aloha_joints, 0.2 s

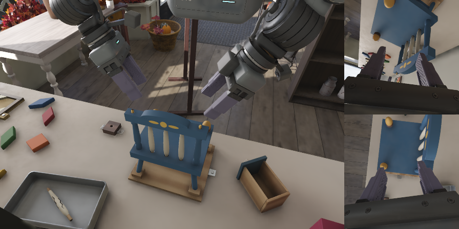R joints 124 39 -125 113 -38 30 -115, 453 -83 282, -6 49 -87, 95 28 9, 60. L joints 116 49 -114 121 -45 16 99, 447 94 278, 9 -52 -85, 94 32 -10, 60. Torso joints 478. Base. Camera 830 139 587, -69 -25 -68, -33 94 -1
[2.024, 0.850, -1.990, 2.111, -0.790, 0.279, 1.719, 0.63, 2.158, 0.686, -2.179, 1.978, -0.671, 0.520, -2.016, 0.64, 0.478, 0.000, 0.000, 0.000]

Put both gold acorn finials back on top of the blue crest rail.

[2.044, 0.768, -2.018, 2.152, -0.860, 0.221, 1.877, 0.63, 2.187, 0.613, -2.204, 2.034, -0.724, 0.450, -2.037, 0.64, 0.478, 0.000, 0.000, 0.000]
